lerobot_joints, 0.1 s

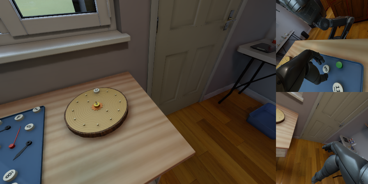R joints 169 81 -89 114 -72 115 -142, 298 -378 362, 1 0 -100, 100 0 1, 96, tips 15 -12 123, 21 106 124, 4 106 125, -13 107 122, -28 104 102. L joints 105 116 -94 107 123 -102 -107, 199 496 39, 0 0 -100, 19 98 0, 38, tips 15 -20 124, 24 -73 125, 6 -73 125, -10 -40 66, -21 -39 60. Torso joints 158. Base. Head 3 29. Camera 183 5 465, 76 4 -65, 5 -100 -1
{"right_j1.pos": 169.0, "right_j2.pos": 80.9, "right_j3.pos": -89.5, "right_j4.pos": 114.3, "right_j5.pos": -72.0, "right_j6.pos": 115.2, "right_j7.pos": -142.4, "right_grip.pos": 100, "right_thumb_x.pos": 14.9, "right_thumb_y.pos": -12.0, "right_thumb_z.pos": 123.1, "right_index_x.pos": 21.1, "right_index_y.pos": 105.7, "right_index_z.pos": 124.2, "right_middle_x.pos": 3.9, "right_middle_y.pos": 106.3, "right_middle_z.pos": 125.3, "right_ring_x.pos": -12.5, "right_ring_y.pos": 106.7, "right_ring_z.pos": 121.6, "right_little_x.pos": -28.2, "right_little_y.pos": 104.4, "right_little_z.pos": 102.2, "left_j1.pos": 105.0, "left_j2.pos": 116.4, "left_j3.pos": -94.0, "left_j4.pos": 107.0, "left_j5.pos": 123.3, "left_j6.pos": -101.9, "left_j7.pos": -107.0, "left_grip.pos": 39, "left_thumb_x.pos": 15.0, "left_thumb_y.pos": -20.4, "left_thumb_z.pos": 124.2, "left_index_x.pos": 23.9, "left_index_y.pos": -73.0, "left_index_z.pos": 125.2, "left_middle_x.pos": 6.1, "left_middle_y.pos": -72.9, "left_middle_z.pos": 125.3, "left_ring_x.pos": -9.6, "left_ring_y.pos": -39.7, "left_ring_z.pos": 65.6, "left_little_x.pos": -21.4, "left_little_y.pos": -39.2, "left_little_z.pos": 59.6, "t1.pos": 158.5, "forward.pos": 0.0, "left.pos": 0.0, "turn_left.pos": 0.0, "pan.pos": 3.0, "tilt.pos": 29.2}

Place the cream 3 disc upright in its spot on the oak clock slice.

{"right_j1.pos": 169.0, "right_j2.pos": 80.9, "right_j3.pos": -89.5, "right_j4.pos": 114.3, "right_j5.pos": -72.0, "right_j6.pos": 115.2, "right_j7.pos": -142.4, "right_grip.pos": 100, "right_thumb_x.pos": 14.9, "right_thumb_y.pos": -12.0, "right_thumb_z.pos": 123.1, "right_index_x.pos": 21.1, "right_index_y.pos": 105.6, "right_index_z.pos": 124.3, "right_middle_x.pos": 3.9, "right_middle_y.pos": 106.3, "right_middle_z.pos": 125.3, "right_ring_x.pos": -12.6, "right_ring_y.pos": 106.7, "right_ring_z.pos": 121.6, "right_little_x.pos": -28.2, "right_little_y.pos": 104.3, "right_little_z.pos": 102.2, "left_j1.pos": 104.9, "left_j2.pos": 116.5, "left_j3.pos": -94.9, "left_j4.pos": 106.8, "left_j5.pos": 123.4, "left_j6.pos": -101.3, "left_j7.pos": -107.7, "left_grip.pos": 39, "left_thumb_x.pos": 15.0, "left_thumb_y.pos": -20.6, "left_thumb_z.pos": 124.5, "left_index_x.pos": 23.6, "left_index_y.pos": -73.2, "left_index_z.pos": 125.6, "left_middle_x.pos": 6.0, "left_middle_y.pos": -72.7, "left_middle_z.pos": 125.7, "left_ring_x.pos": -9.6, "left_ring_y.pos": -39.8, "left_ring_z.pos": 65.4, "left_little_x.pos": -21.2, "left_little_y.pos": -39.2, "left_little_z.pos": 58.9, "t1.pos": 158.5, "forward.pos": 0.1, "left.pos": 0.0, "turn_left.pos": 0.0, "pan.pos": 3.0, "tilt.pos": 29.2}
